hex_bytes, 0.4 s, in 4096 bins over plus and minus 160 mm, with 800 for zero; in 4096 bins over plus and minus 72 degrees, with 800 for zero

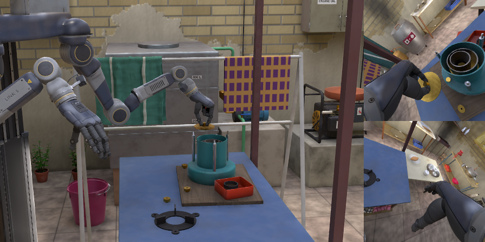R -253 403 1226, 0 100 0, 88 0 -48, 96, tips 15 -12 123, 21 106 124, 4 106 125, -13 107 122, -28 104 102. L 95 526 1948, 0 100 0, -100 0 5, 3, tips 15 -32 124, 16 -56 125, 6 -45 63, -11 -43 56, -22 -42 51. Base. Camera 735, 0 26 97, 100 1 0

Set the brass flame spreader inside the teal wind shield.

7FC803802800800800000800800800800800800800800800800800800800800800C1D703733800800800FFF800800800800800800800800800800800800800800800800800800
